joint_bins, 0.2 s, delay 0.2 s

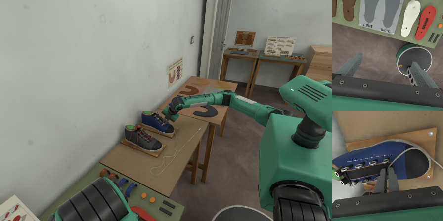R joints 78 47 -77 92 61 -75 141, 734 -287 81, 48 -1 -88, -88 8 -47, 5. L joints 165 71 -139 95 112 -112 19, 456 533 367, 0 0 -100, 0 -100 0, 110. Torso joints 535. Base. Camera 314 599 817, 35 -76 -54, -91 -41 -2

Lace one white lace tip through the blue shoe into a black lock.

128 128 128 128 128 128 128 47 128 128 128 128 128 128 128 255 128 128 128 128
